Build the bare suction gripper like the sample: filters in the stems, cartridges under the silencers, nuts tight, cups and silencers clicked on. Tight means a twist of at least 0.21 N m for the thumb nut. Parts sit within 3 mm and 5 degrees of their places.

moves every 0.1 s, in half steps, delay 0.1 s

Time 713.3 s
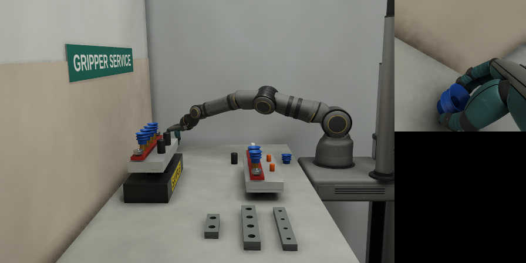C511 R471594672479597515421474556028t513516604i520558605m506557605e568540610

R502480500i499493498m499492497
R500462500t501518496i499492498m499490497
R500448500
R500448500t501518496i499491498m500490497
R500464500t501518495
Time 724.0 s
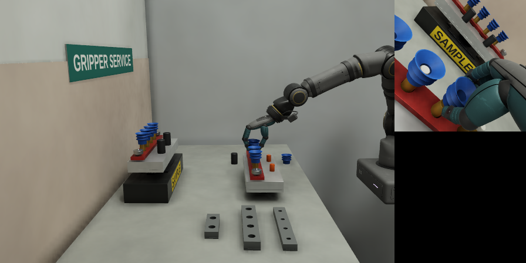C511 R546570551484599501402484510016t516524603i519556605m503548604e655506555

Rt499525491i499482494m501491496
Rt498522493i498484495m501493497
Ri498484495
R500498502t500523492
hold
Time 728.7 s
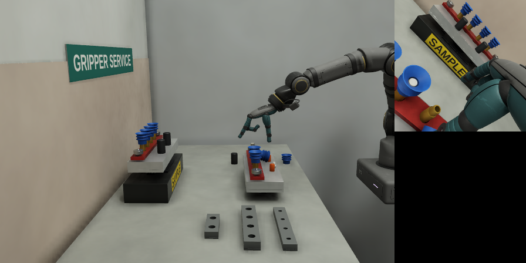C511 R547562551484599501402484510058t513491603i513587604m505535565e657504557

Rm500501498
hold
hold
R504498504492512506500t500509502i500496501
R508498506482524513500t500515502i500491501
R512500506475532517500t500515501i500488501
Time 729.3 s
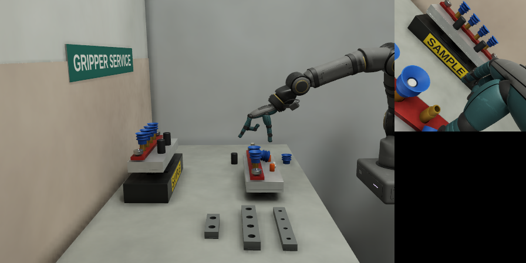C511 R548562551481598497403482517051t513496604i513582606m505537562e659504556

R512502506475532519500t500505500i500492499
R512504506477534519500t500504500
R514506506477534519500t500510500i500497500m500500499
R518506507475534519500t500502500i499500500m501500500
R520508507475532519500m500500501
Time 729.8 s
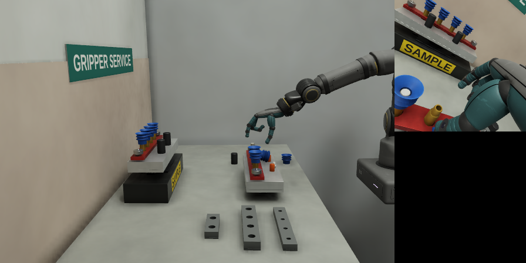C511 R550563552464592486415474546034t513509605i513573606m505537562e666506548

R520508509475532517500m500500501
R520510509475534517500
R522510509475534517500
R524510507477534519500
R524510509477534519500
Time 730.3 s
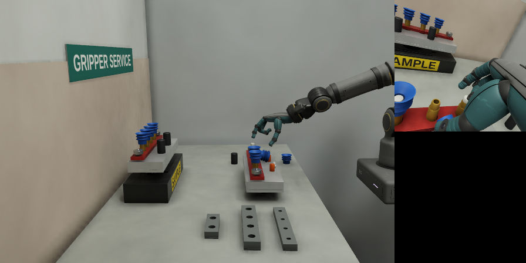C511 R555565553447582480435475571038t513505605i512574605m505537563e673513536

R522512509477534519500
R520512509475534519500
R518512507475534517500
R516510505475534517500
R514510504475532517500
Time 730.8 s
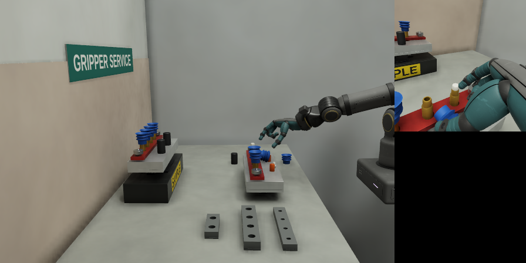C511 R559567554430569482460483590038t513505605i512574605m505537563e679527524

R514510504475532519500
R512510504475534519500
R510508502477534519500
R506508502477532515500
R502506502486520512500
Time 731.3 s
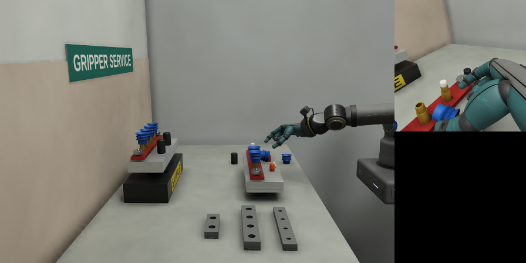C511 R562569555417555490487497599038t513505605i512574605m505537563e682543518

hold
R500500502498502500500
hold
hold
R492510502
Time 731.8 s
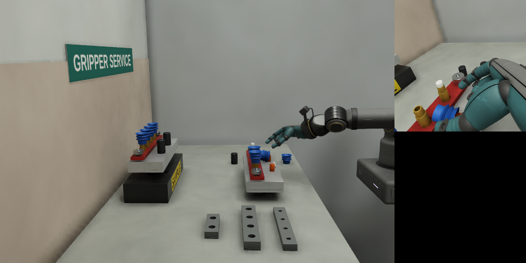C511 R562569555416553492491500600038t513505605i512574605m505537563e682545517

R484522501
R478530501
R478530501
R480530501
R484526501
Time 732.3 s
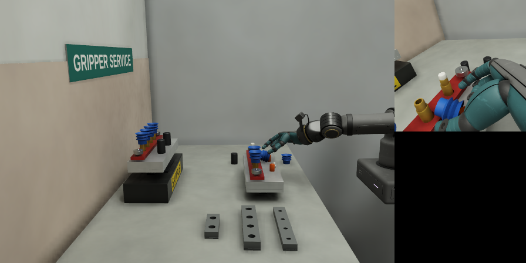C511 R558575555416553492491500600038t513505605i512574605m505537563e678548517

R490520502
R494512502
R498506502
hold
hold
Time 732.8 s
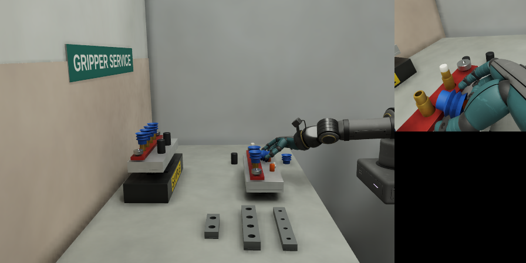C511 R556578555416553492491500600038t513505605i512574605m505537563e676550516

hold
Rt500505500i501496500
hold
Ri500496500
Rt500504500i500495500
Rt500504500
Ri500495500
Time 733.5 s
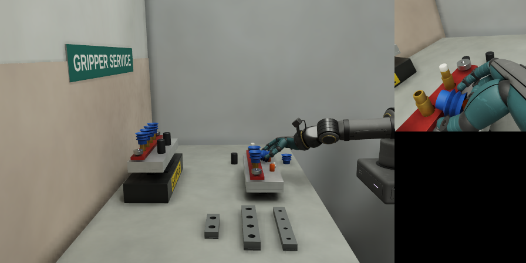C511 R556578555416553492491500600029t513510605i513568606m505537563e676550516

Rt500504500i500495500
Rt500504500i500495500
Rt500504500i500495500
Rt500504500i500494500
Rt500504500i500499500
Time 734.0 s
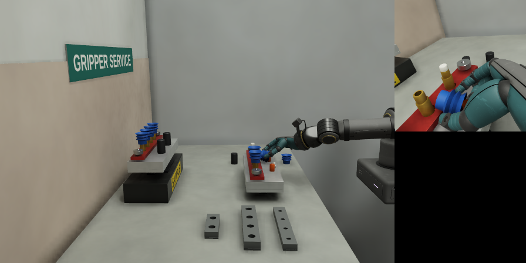C511 R556578555416553492491500600021t513515605i513561606m505537563e676550516

Ri500496499m500500499
Rt500507499i501492498m500500498
R498500502t500510498i501488497m500500497
hold
Rt500512498i501489498m500500497
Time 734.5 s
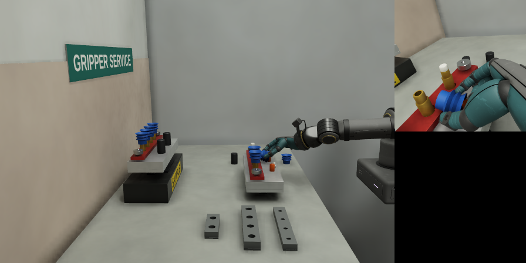C511 R556578555416553492491500600018t513517605i513559605m505537560e676550517

hold
Rm500500497
hold
hold
R500496502m500500497
R498492502
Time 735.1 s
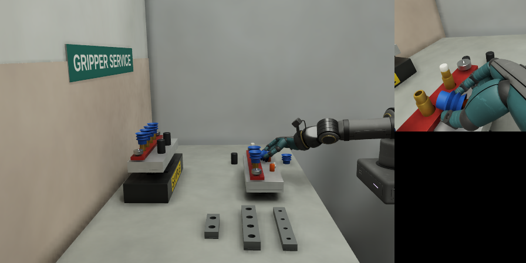C511 R556578554416553492491500600016t513519605i513557605m505537557e676550517

R498484502
R498478502t501509498m500501498
R498472502
R498466502
R500464502504498498500
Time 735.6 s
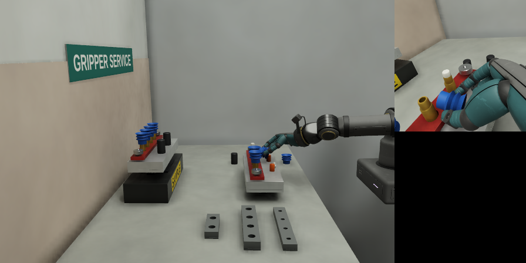C511 R556574554416553492491500600015t513520604i513557605m505538553e676547517

R500462504506494494500
R496460508515490484500
R491458516521486477500
R489460530525484473500
R486466544527482471500
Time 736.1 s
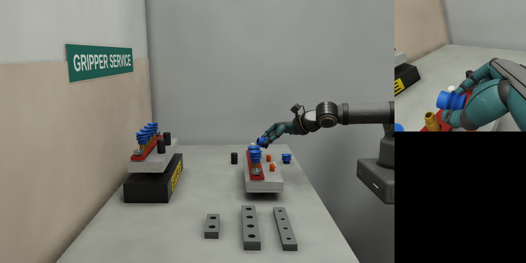C511 R555565556422563492484491598015t513520604i513557605m505538553e674538520

R482476557527482471500
R478484565527482471500
R476494571527482471500
R475498573527482471500
R475504575527482471500
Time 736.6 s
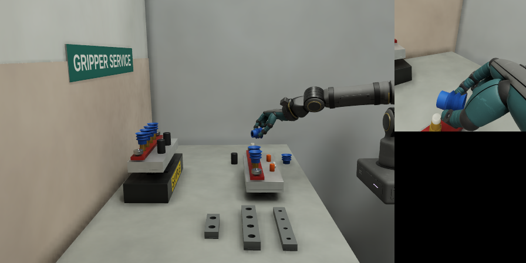C511 R552562570440580498466476591015t513520604i513557605m505538553e665525528

R475508575527482471500
R475512573527482471500
R476514571527482471500
R477518571527482471500
R477520571527482471500
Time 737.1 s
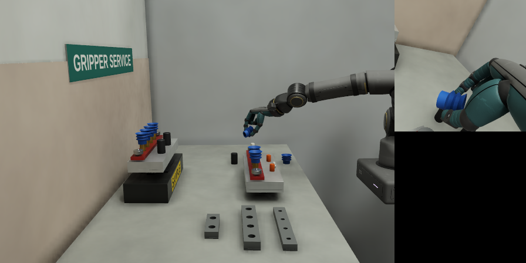C511 R546564587460591510447468579015t513520604i513557605m505538553e653520538

R477522571527480471500
R478524569527482473500
R478526569527482473500
R478528567527482471500
R478530567527482471500
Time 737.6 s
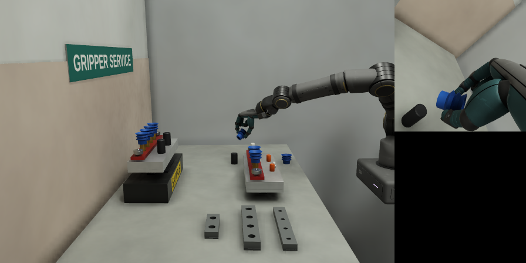C511 R542570603479594527429467562015t513520604i513557605m505538553e642520548

R478532565527482471500
R478536563527482471500
R480538563525482471500
R482540559525482471500
R482540555527482471500
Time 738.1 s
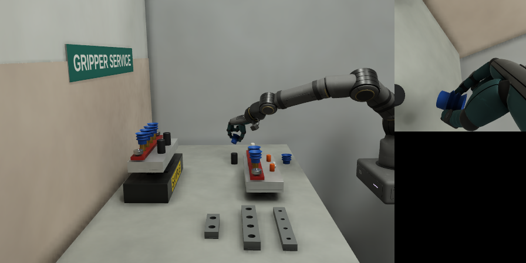C511 R537578618497589545414475544015t513520604i513557605m505538553e632525557

R484538545527482473500
R487538538527482473500
R491536528527480471500
R493534522527482471500
R496530512527482471500
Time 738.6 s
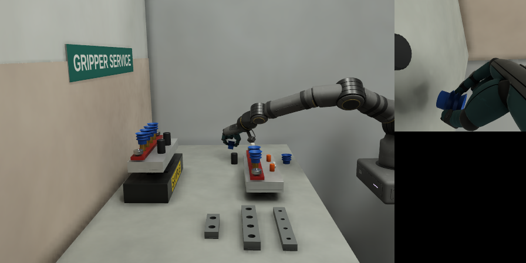C511 R535587628508577564404488527015t513520604i513557605m505538553e625533562

R498524506525482473500
R498516502519488483500
R500506502508494492500
hold
hold
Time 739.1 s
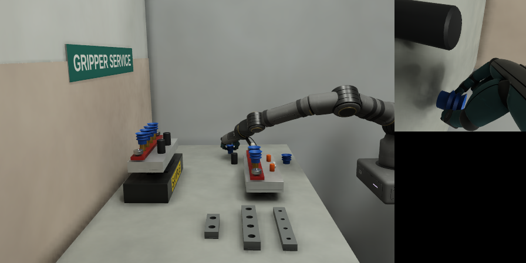C511 R534591629512565575401500516015t513520604i513557605m505538553e624537562

R500500500500500500500
hold
R500504500
R500506502
R500508502
R500508502
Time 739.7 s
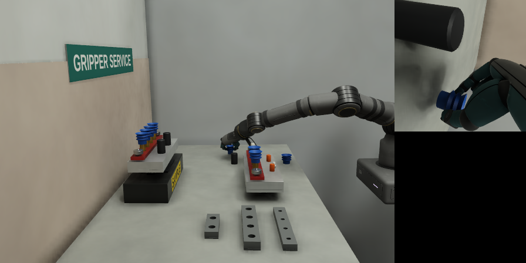C511 R534591629512565575401500516015t513520604i513557605m505538553e624538562

R500510500
R500510500
R500508500
R500508500
R502508502
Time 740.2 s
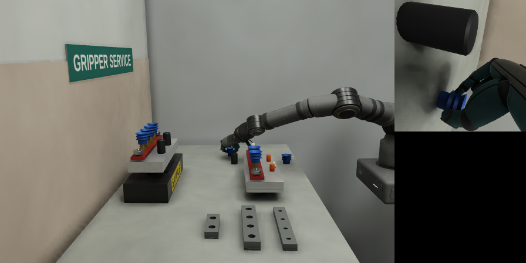C511 R534594629512565575401500516015t513520604i513557605m505538553e623539561

R502508502
R502506502
hold
R500498502
hold
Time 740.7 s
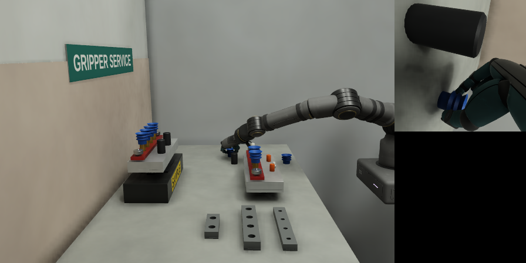C511 R534594629512565575401500516015t513520604i513557605m505538553e623539561

hold
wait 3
Rt501505499i501495499
Rt500501500i500499500
Rt500499500i500501500
Rt500498500i500502500
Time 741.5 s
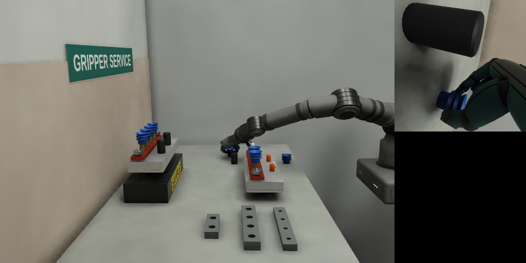C511 R534594629512565575401500516017t513519605i513558605m505538553e623539561

Rt500498500i500502500
Rt500498500i500502500
Rt500492500i500508500m500499503
Rt500490500i500511500m500499506
Rm500498506
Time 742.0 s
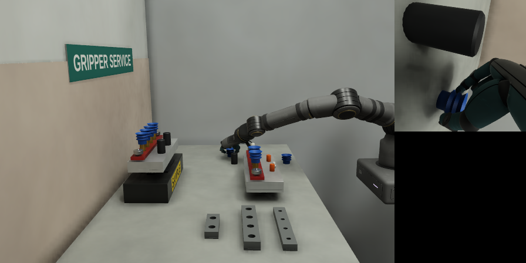C511 R534594629512565575401500516027t513511605i513566605m505537556e623539561

Rm500500505
Rm500500504
R500490498
R500478496
R500466492m500500501
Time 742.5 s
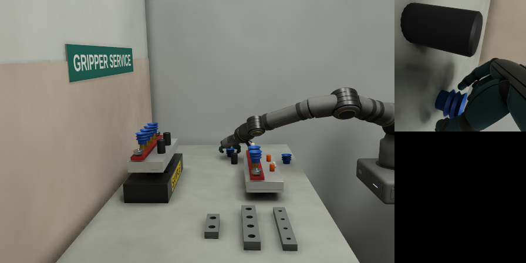C511 R534593629512565575401500516034t513507605i513571605m505536562e624538561

R500458490
R498454490
R498456490
R498470494
R500484498
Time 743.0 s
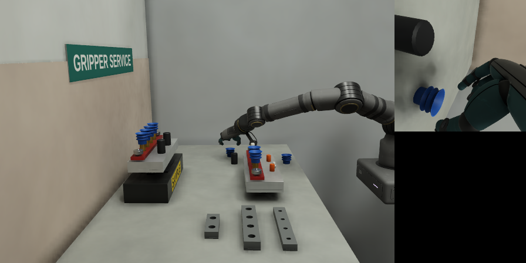C511 R534584626512565575401500516035t513507604i513571605m505536562e626534561

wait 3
Ri500501500
Rt500497500i500505500
Rt500491500i500511500
Rt500486499i500515499
Rt500486498i500513498
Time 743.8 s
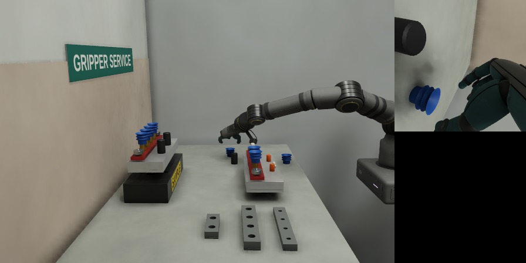C511 R534583626512565575401500516044t513501605i512579606m505536562e626533561

Rt500490499
hold
hold
hold
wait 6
R502488498488506510500t500508501i500496501
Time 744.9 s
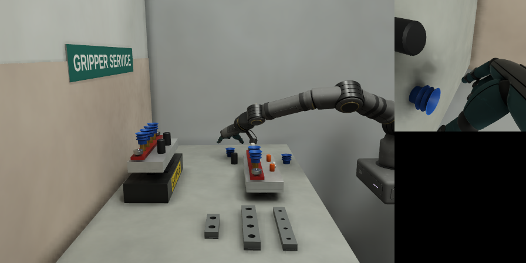C511 R534583626512565575401500516060t513489603i512587604m505536562e626533561

R504476494477512519500t500511498i500491497
R511468482469516525500t500514493i500488491
R515466469467516527500t500513487i500491489
R522468453465516527500t500511488i501491488
R526472439465516527500t500511493i501490494
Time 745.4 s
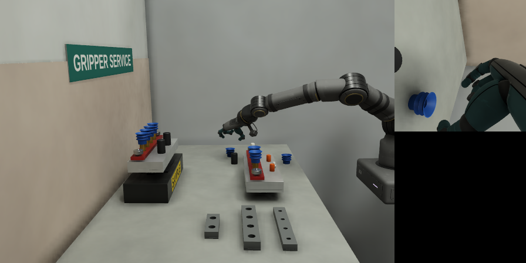C511 R536577620506582557405487528033t513508593i513571595m505536562e631525560

R533476427467516525500t500510497i501490496
R535480417467516527500t501505499
R537484413467516527500t501503500i501495500
R537486413465516527500i500496500
R539490413467516525500t500501500
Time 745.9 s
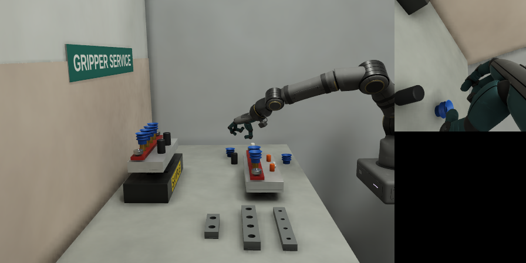C511 R544573601492594534414477545018t514517591i514560591m505536562e643516551

R539492411467516525500t500502500i500498500
R539496411467516525500
R537496411465516525500t500502499i500497499m500500499
R537500413467516525500t500501500i500499500m500501500
R537500411467516525500t500501500i500499500
